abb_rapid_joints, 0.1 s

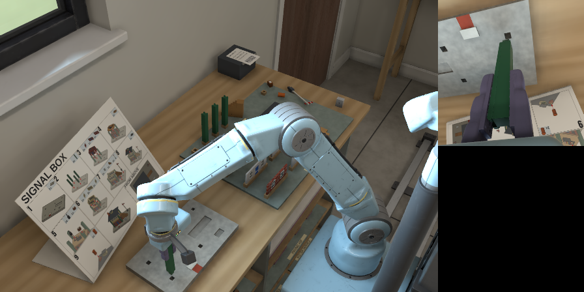R joints -37 30 23 83 -36 82 37, 396 424 133, -1 -1 -100, 0 100 -1, 15. Torso joints 403. Base. Camera -74 863 1062, 43 -60 -68, -82 -58 0
MoveAbsJ [-36.6,30.2,23.1,83.4,-35.5,82.4,37.3], vmax, fine, tool0;
g_MoveTo 15.0;
Set_torso [403.1];
Set_base [0.0,0.0,0.0];

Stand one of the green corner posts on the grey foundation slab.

MoveAbsJ [-36.9,30.8,23.1,84.5,-34.9,80.2,38.7], vmax, fine, tool0;
g_MoveTo 8.4;
